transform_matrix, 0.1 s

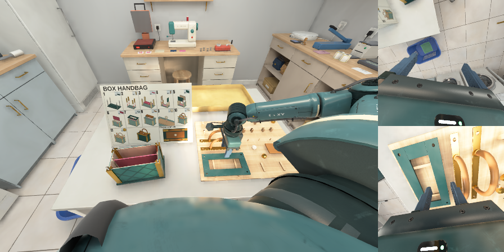R 323 -350 71, -1 0 -100, 90 -44 -1, 46. L 475 377 426, 0 0 -100, -61 79 0, 110. Base. Head -29 46. Camera 100 -39 582, 61 -34 -72, -49 -87 0
right matrix: 0.441 0.897 -0.007 0.323 0.897 -0.441 0.001 -0.350 -0.002 -0.007 -1.000 0.071; gripper: 0.046
left matrix: -0.790 -0.613 0.004 0.475 -0.613 0.790 -0.003 0.377 -0.001 -0.005 -1.000 0.426; gripper: 0.110
base: 0.000 0.000 0.000
head: -0.510 0.801

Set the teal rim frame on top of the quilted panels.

right matrix: 0.441 0.897 -0.003 0.323 0.897 -0.441 -0.001 -0.349 -0.002 -0.002 -1.000 0.067
left matrix: -0.790 -0.613 0.003 0.476 -0.613 0.790 -0.003 0.377 -0.001 -0.005 -1.000 0.426
head: -0.508 0.801
